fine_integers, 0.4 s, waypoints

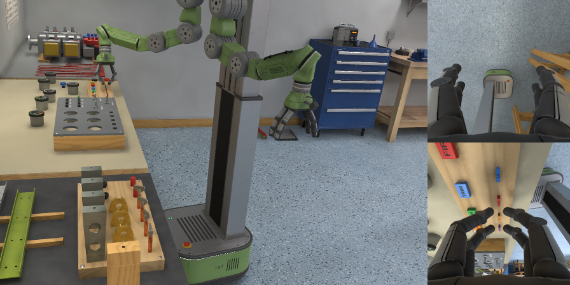R 424 -426 80, 5 34 -94, -99 13 0, 15, tips 18 -16 147, 18 16 146, -18 16 147, -18 -16 147. L 4 632 169, 0 0 -100, 100 -3 0, 126, tips 18 74 147, 18 -74 147, -18 -74 147, -18 74 147. Base. Camera 844 1714 647, -42 -83 -37, -91 41 9
42365,-42604,8045,-18834,21456,3356,1531,1821,-1565,14654,1842,1566,14636,-1842,1576,14667,-1842,-1568,14667,363,63226,16911,22495,21929,42,12610,1842,7400,14657,1843,-7407,14654,-1842,-7408,14654,-1842,7407,14654,0,0,0

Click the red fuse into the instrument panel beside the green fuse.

42416,-42469,5247,-18839,21469,3328,1482,1822,-1573,14653,1842,1524,14648,-1842,1540,14680,-1842,-1533,14681,338,63229,16898,22495,21929,42,12610,1842,7402,14656,1842,-7410,14652,-1842,-7410,14652,-1842,7410,14652,-3,-3,2
